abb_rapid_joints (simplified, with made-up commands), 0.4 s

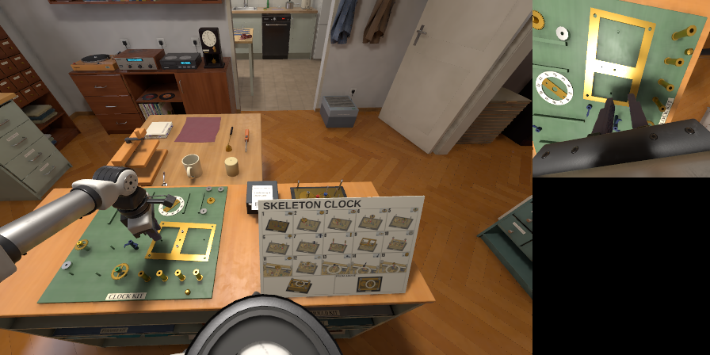R joints -97 107 104 111 78 71 59, 573 320 110, 0 -1 -100, -93 -37 0, 25. Torso joints 668. Base. Camera 251 -2 661, 70 -2 -71, -3 -100 0
MoveAbsJ [-97.4,106.8,104.2,111.5,78.1,70.7,58.6], v10, fine, tool0;
g_MoveTo 24.7;
Set_torso [667.9];
Set_base [0.0,0.0,0.0];

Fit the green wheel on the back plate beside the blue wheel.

MoveAbsJ [-107.3,106.4,105.1,107.3,77.2,71.0,66.9], v300, fine, tool0;
Set_base [0.0,-0.2,0.0];
